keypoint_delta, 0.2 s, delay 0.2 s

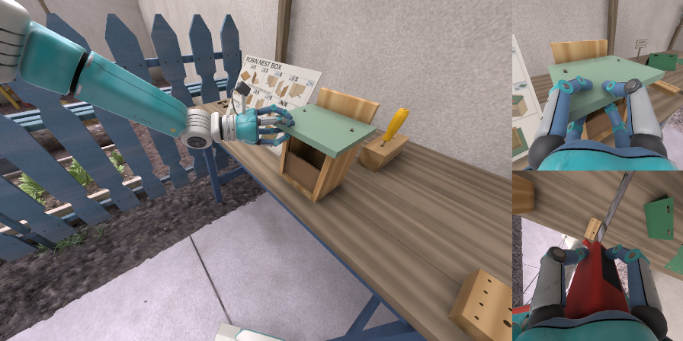R 456 -38 85, 0 100 2, 26 2 -97, 34, tips 0 -24 122, 22 0 122, 0 23 122, -25 0 122. L 77 196 379, 99 2 11, 9 -71 -70, 17, tips 0 18 121, 19 0 122, 0 -13 123, -13 0 122. Base. Head 12 42. Camera 1243, 0 67 74, 100 0 0

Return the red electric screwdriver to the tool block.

R497499504503501484496500513t500539469i453499451m503452451r550499449 L527502474498507493503486473t500464467i454500447m500544442r543500444 B528497539
